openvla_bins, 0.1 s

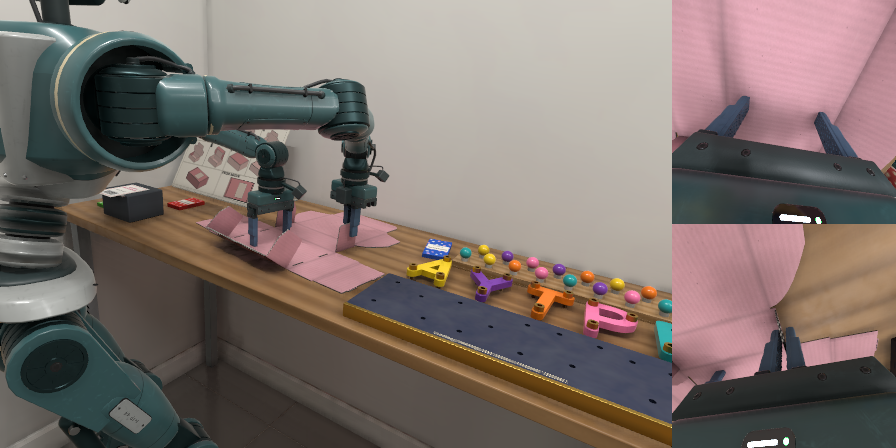R 36 17 1099, -6 95 31, 71 26 -66, 8. L -165 33 1123, -7 95 31, -70 18 -69, 92. Base. Camera 408, 7 -95 -31

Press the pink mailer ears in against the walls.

128 128 128 127 129 130 11 128 128 128 128 128 128 213 128 128 128
